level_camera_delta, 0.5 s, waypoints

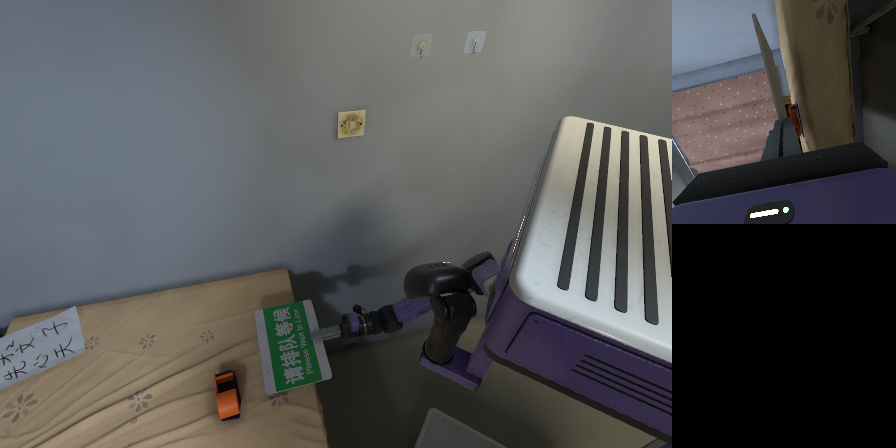R -45 1096 656, -96 0 -27, 0 100 0, 2. Camera 1143, 2 68 74, 100 -2 0

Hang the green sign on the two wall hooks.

R615371585519547534498
